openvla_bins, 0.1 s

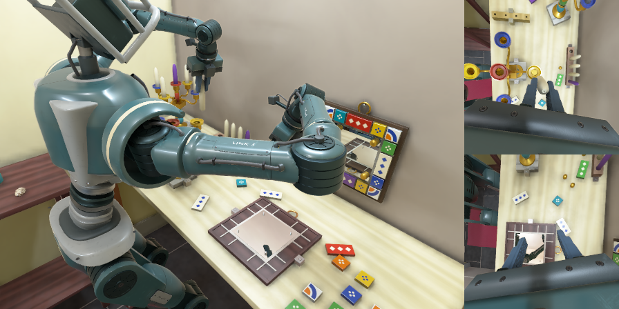R 118 -7 893, -37 64 67, 54 -44 72, 61. L -106 -236 1059, -18 64 75, 86 -27 43, 18. Base. Camera 707, 1 -85 -53

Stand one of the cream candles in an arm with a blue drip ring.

128 128 128 128 128 128 141 123 138 108 130 119 124 29 128 128 128
